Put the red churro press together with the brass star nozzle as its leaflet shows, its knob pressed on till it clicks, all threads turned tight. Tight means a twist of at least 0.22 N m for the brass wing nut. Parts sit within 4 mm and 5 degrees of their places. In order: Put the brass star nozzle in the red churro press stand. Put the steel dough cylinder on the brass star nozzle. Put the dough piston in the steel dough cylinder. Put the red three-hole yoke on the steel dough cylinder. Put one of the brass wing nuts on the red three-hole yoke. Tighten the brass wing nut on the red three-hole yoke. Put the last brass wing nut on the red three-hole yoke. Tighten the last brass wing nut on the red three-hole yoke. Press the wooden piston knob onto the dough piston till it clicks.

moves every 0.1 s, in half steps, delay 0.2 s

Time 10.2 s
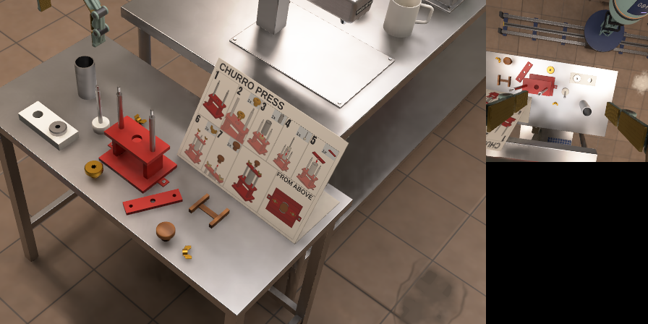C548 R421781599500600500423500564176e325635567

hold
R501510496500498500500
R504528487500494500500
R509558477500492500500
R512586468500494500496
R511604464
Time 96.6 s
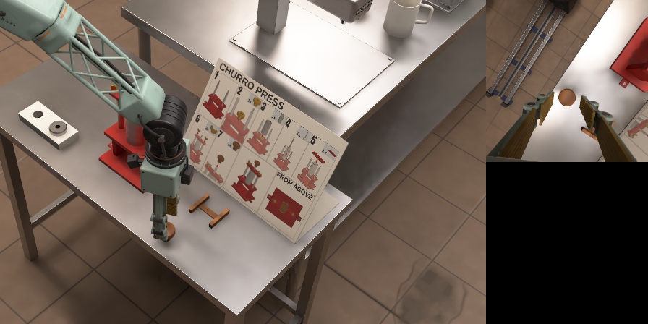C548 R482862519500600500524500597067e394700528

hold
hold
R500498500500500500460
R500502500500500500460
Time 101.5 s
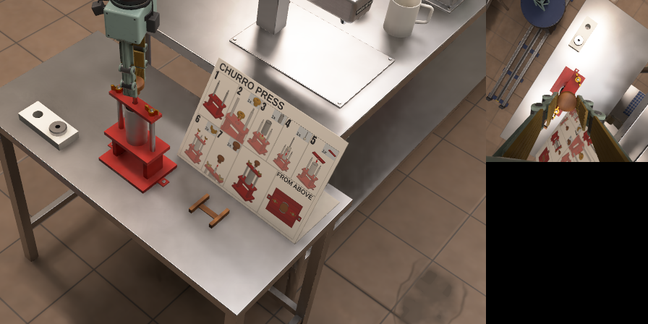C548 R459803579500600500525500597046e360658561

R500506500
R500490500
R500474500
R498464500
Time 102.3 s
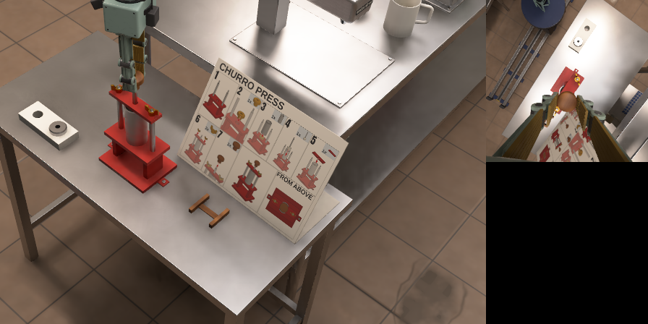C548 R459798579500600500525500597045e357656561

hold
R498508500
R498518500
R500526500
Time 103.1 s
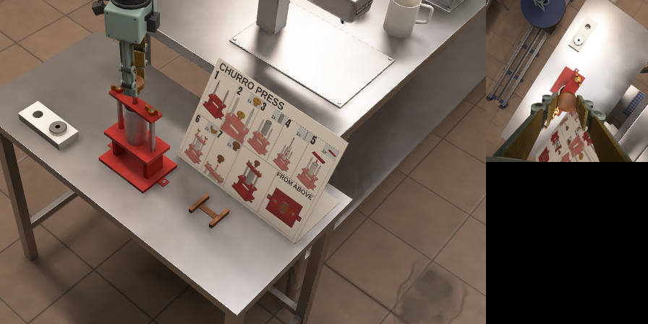C548 R459803579500600500525500597048e359658561

hold
hold
R500468500500500500504
R500434500500500500519
R500400498
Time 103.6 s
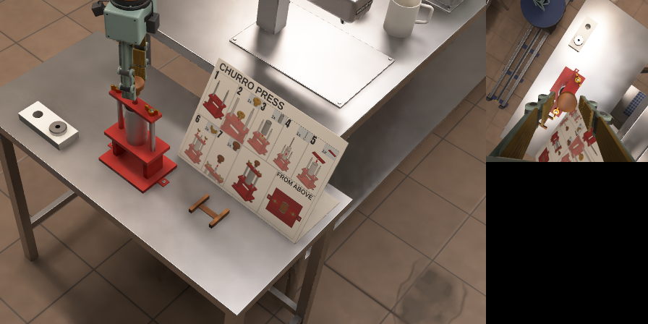C548 R459804579500600500525500597062e359658561

R502392500500500500515
R500404500
R500424500
R500460500
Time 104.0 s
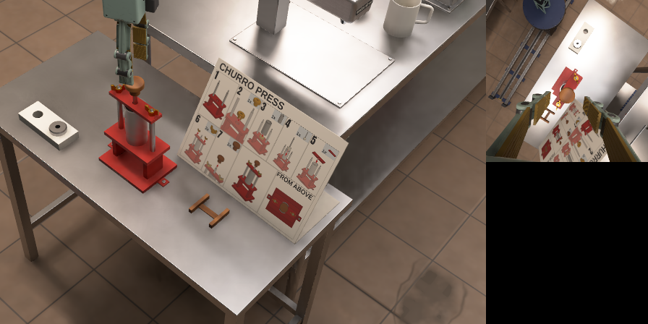C548 R459787579501600500525500597089e353652560

hold
R500500500
hold
hold
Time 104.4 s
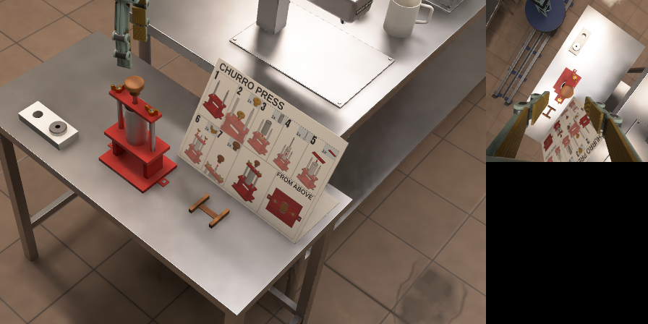C548 R459776579501600500525500597090e350650559

hold
hold
hold
hold
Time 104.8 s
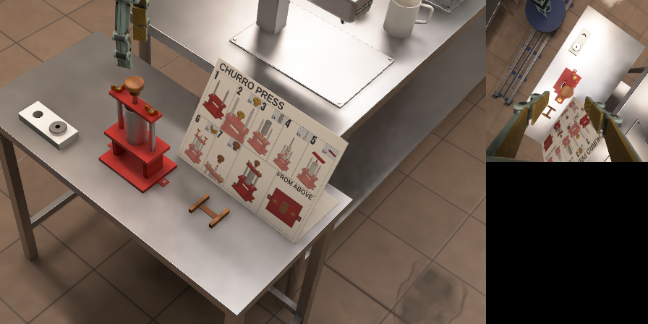C548 R459776579500600500525500597090e350650559

hold
hold
hold
hold
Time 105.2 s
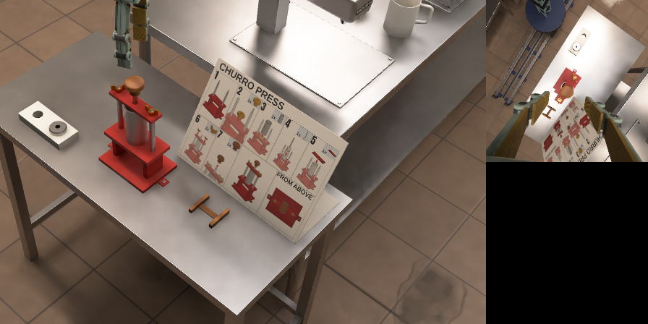C548 R459776579500600500525500597090e350650559

done
